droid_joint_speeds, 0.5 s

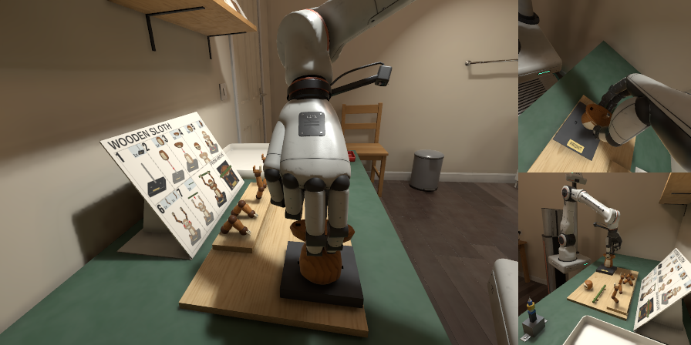R joints -8 2 113 1 90 -144, 439 136 134, 7 -13 -99, -42 90 -15, 44, tips 21 32 176, 33 99 178, 8 98 178, -14 61 79, -31 59 72. Torso joints 409. Camera 315 462 360, 55 -75 -35, -82 -57 -6

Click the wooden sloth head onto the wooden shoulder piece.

[0.00, -0.01, -0.01, -0.01, 0.01, 0.01, 0.55, 0.000, -0.016, 0.000, 0.000, 0.016, 0.000, 0.000, 0.020, 0.000, 0.001, -0.008, 0.016, 0.001, -0.006, 0.016, 0.000]
